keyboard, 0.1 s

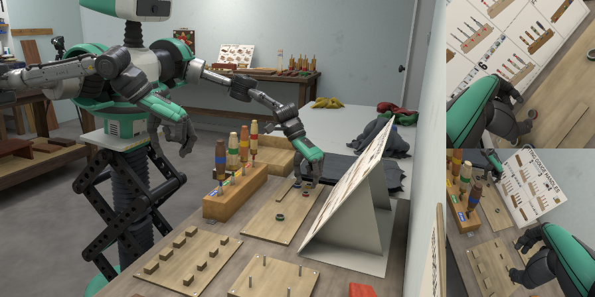R -115 270 794, 0 100 0, 99 0 14, 34, tips 15 22 125, 24 71 126, 6 71 126, -10 41 66, -21 39 59. L 254 469 1075, 0 100 -1, -69 0 73, 20, tips 15 -23 124, 15 -72 126, 6 -43 74, -9 -41 64, -22 -39 58. Base. Camera 524, 0 32 95, 100 0 0

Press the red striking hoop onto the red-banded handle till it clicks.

R> x1 L> z27 thumb 0 11 0 index 3 -11 0 middle -1 -14 20 ring 0 1 1
